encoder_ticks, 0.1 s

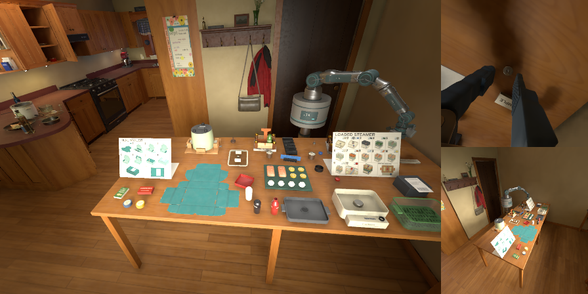R joints -59 74 58 0 48 30, 395 608 847, 0 0 -100, -50 87 0, 37. Torso joints 318. Base. Camera 2005 -75 1730, -76 -36 -55, -39 92 -7
1375,2886,2713,2044,2589,2385,37,318,0,0,2048

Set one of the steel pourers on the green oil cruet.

1375,2895,2709,2044,2583,2385,37,318,0,0,2048
